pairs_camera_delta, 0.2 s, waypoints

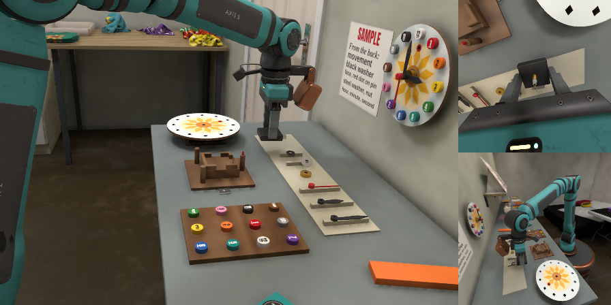R 102 -59 1000, -4 91 41, -11 -41 90, 55. Base. Camera 414, 5 -91 -41

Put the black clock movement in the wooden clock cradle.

position x=-51 y=+5 z=-54 rotation rx=+0.0 ry=-1.8 rz=-0.8 grip=-8 | base forward=+0 left=+0 turn_left=+0.0
